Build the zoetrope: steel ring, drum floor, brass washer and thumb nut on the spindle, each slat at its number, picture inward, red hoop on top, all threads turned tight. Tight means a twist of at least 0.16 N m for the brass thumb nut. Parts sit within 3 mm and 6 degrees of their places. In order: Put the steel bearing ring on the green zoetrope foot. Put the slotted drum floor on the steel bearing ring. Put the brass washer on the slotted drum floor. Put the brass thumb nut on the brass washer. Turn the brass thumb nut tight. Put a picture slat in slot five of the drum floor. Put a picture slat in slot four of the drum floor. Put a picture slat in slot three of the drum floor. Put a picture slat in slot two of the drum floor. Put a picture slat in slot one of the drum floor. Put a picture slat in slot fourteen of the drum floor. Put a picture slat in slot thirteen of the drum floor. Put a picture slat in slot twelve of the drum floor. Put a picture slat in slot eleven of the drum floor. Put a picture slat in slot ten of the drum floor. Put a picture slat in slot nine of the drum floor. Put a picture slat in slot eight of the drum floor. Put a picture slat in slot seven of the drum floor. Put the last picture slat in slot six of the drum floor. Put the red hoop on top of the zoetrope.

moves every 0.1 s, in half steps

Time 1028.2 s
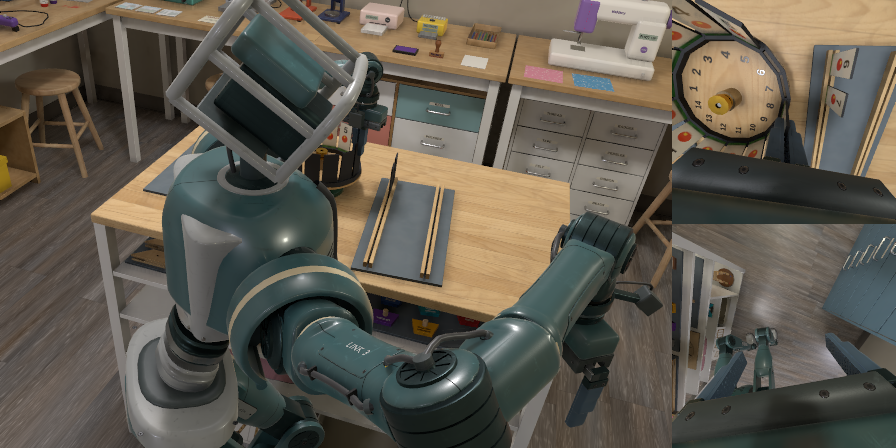C534 R578651389500600500529500404110e527600333 L526681600498600501590502457003e455639581

L508486497500500498500
L515490492497500496500
L517492491
L515496492500500498500
L509498495
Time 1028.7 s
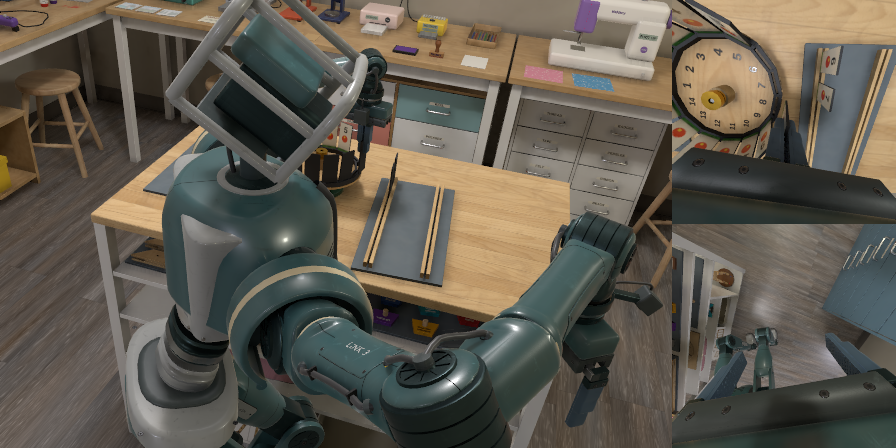C534 R578651389500600500529500404110e527600333 L529679598500600500590500457003e458639581

L504500497
hold
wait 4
L493502505500500502500
L485504508501500504500
L483508509503500504500
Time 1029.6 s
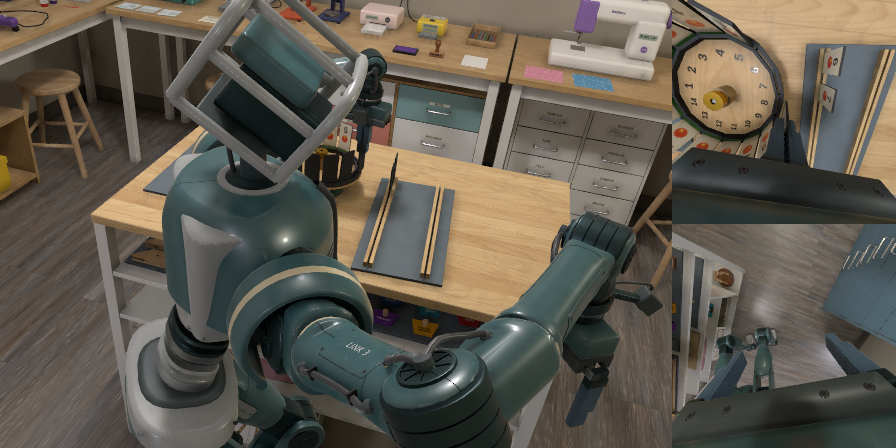C534 R578651389500600500529500404110e527600333 L528679599499600500590501457003e457639581

L485512506503502504500
L490514503
L496514501
L500512498
L500508498
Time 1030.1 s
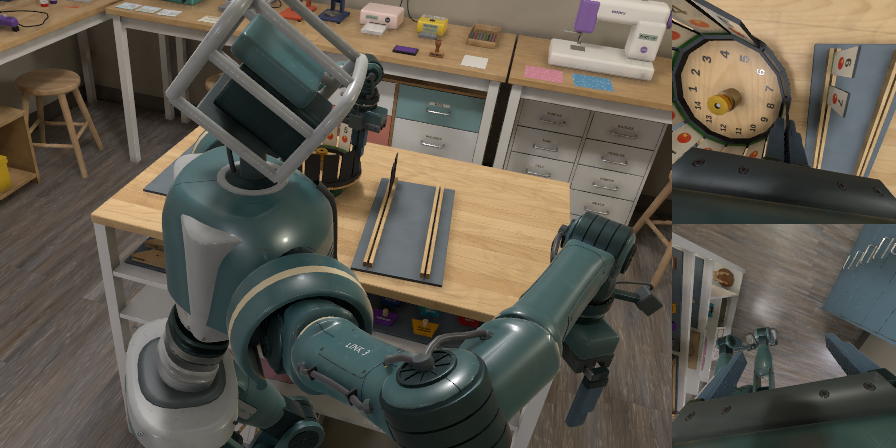C534 R578651389500600500529500404110e527600333 L526682599497600501590503457003e455639581

hold
L500502500
hold
hold
L500504500
L500508498500502500500
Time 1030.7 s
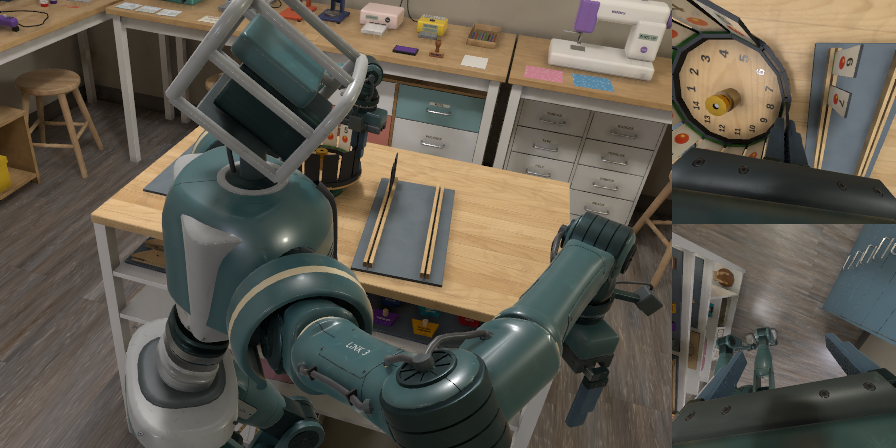C534 R578651389500600500529500404110e527600333 L526683599497600501590503456003e455639581

L497506490500512500500
L491502479500526502500
L481500470503540504500
L474502465503550504500
L475502469502544502500
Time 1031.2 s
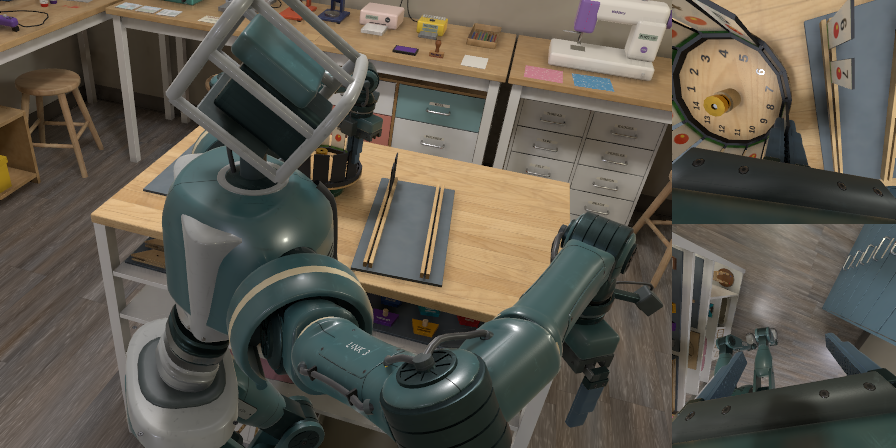C534 R578651389500600500529500404110e527600333 L523684594496600503577505437003e451639580

L481500479500532502500
L488500490500518502500
hold
hold
hold
hold
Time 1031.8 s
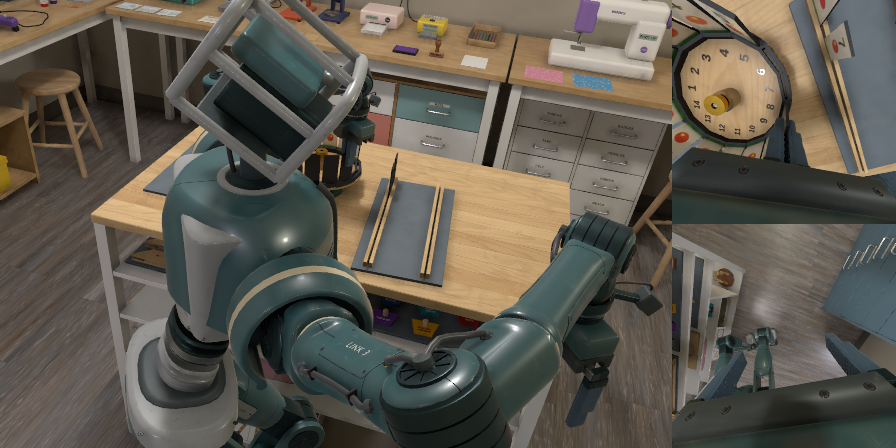C534 R578651389500600500529500404110e527600333 L519684591495600505563507422003e447638579

L500500500500500500511
hold
hold
hold
L500498500500500500508
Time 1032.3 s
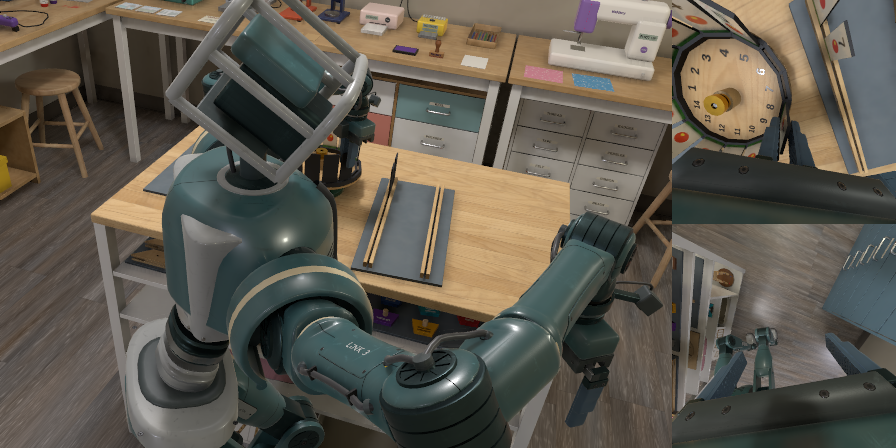C534 R578651389500600500529500404110e527600333 L519684591495600505563507422018e447638579

L500488500
L500474500
L504454501500496500500
L510440502500490500500
L534444509498476498500
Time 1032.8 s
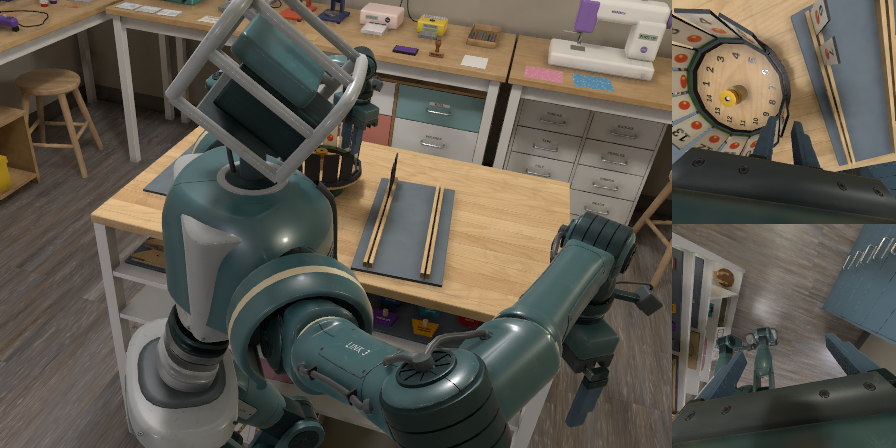C534 R578651389500600500529500404110e527600333 L520675591495600505565507425022e450638580

L559462517495456497497
Re498500500 L585492527495438495500e584500509
L600524531497430494500e587502503
L594548530499440494500e577508498
L572564523499460496500e558512497
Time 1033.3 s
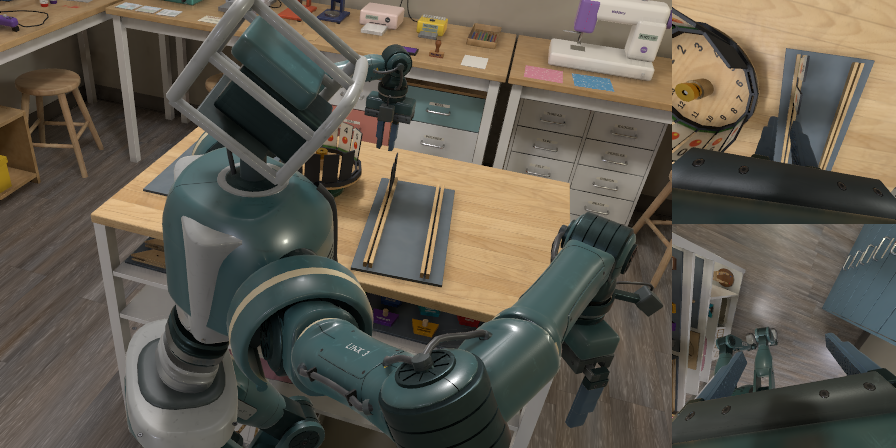C534 R578651389500600500529500404110e527600333 L544677598499600500596501471019e472639581

L545556515502478498500
L526540508502492498500
L511522504
hold
hold
hold
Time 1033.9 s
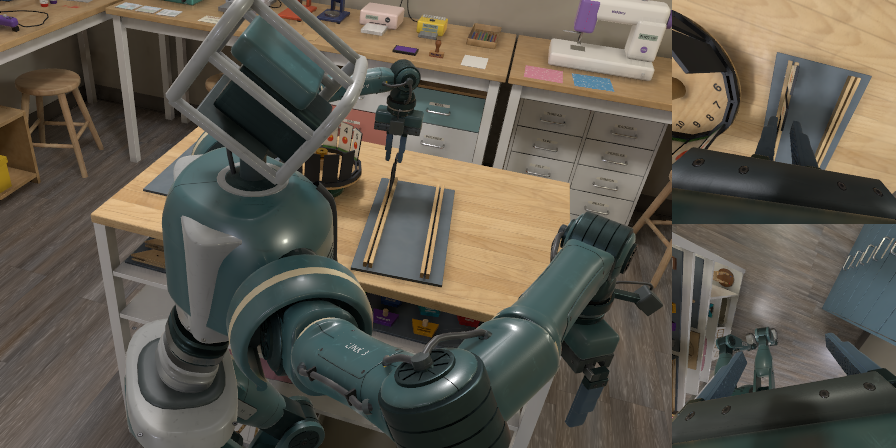C534 R578651389500600500529500404110e527600333 L549684600500600500597500477019e477641581

hold
L502510500
L502522500
L502538500500500502500
L500548500
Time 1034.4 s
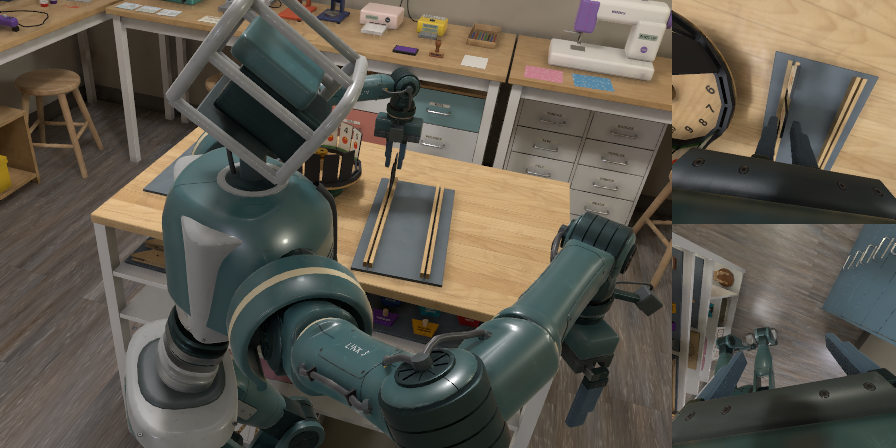C534 R578651389500600500529500404110e527600333 L549689600499600500597501477019e477642581

L500548500
L500538500
L500520500
L500506500
hold
L500500500502498500481
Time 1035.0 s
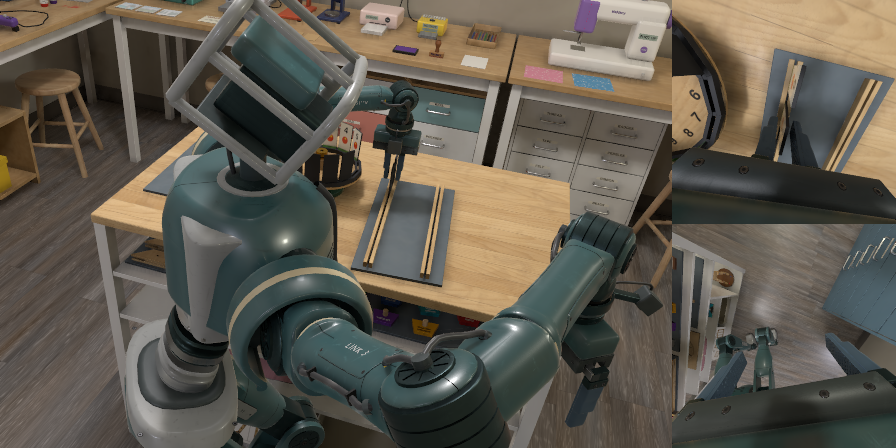C534 R578651389500600500529500404110e527600333 L549697600499600500597501477019e477644581

hold
L500500500500500500500
hold
hold
hold
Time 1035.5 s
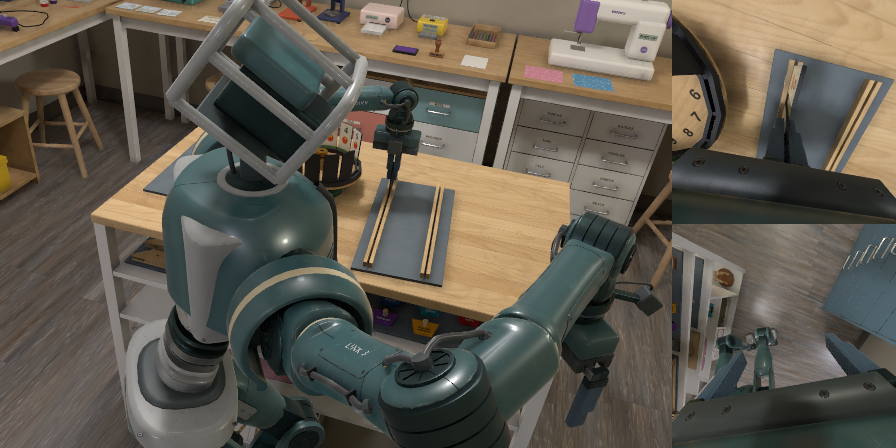C534 R578651389500600500529500404110e527600333 L549697600499600501597501477003e477644581

L500484500
L500468500
L498462498500502500500
L491464495500504500500
L474450490500512500500
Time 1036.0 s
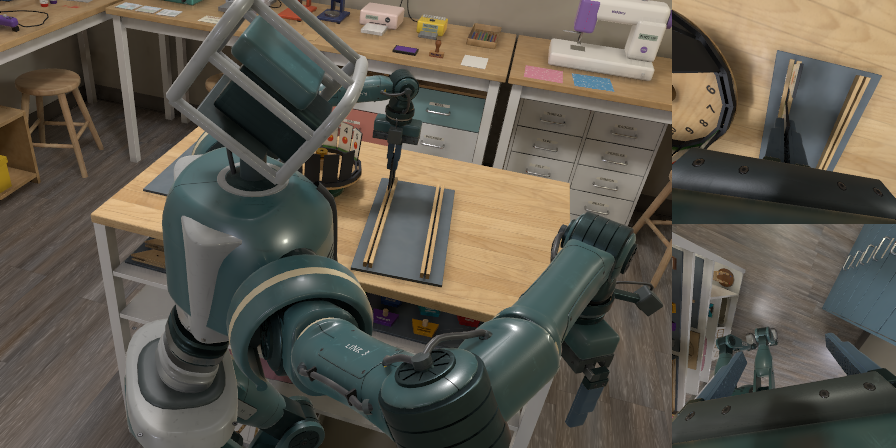C534 R578651389500600500529500404110e527600333 L548689599499600501597501475003e476642581

L457436486498522500500
L443442484498526500500
L435460488498522500500
L441482497500514500500
L455500507500506500500
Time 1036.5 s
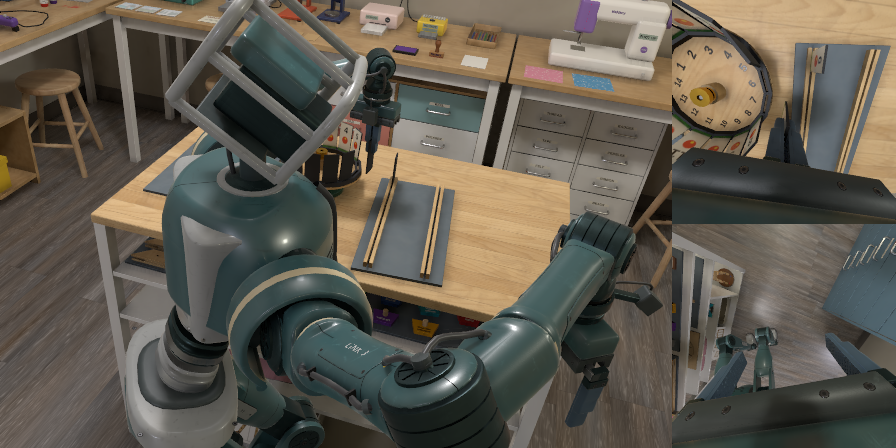C534 R578651389500600500529500404110e527600333 L534677596500600501591500458003e462639582

L471508508
L485508506
L492504503
L498502502
hold
